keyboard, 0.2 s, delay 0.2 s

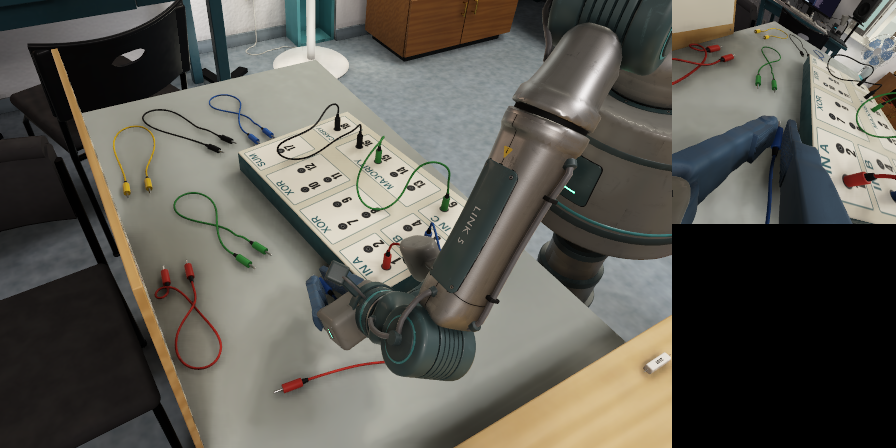R 0 586 484, -44 50 75, 80 -17 58, 10. Base. Camera 1402, 2 70 72, 100 -3 0

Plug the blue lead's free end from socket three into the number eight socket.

> w1 x10
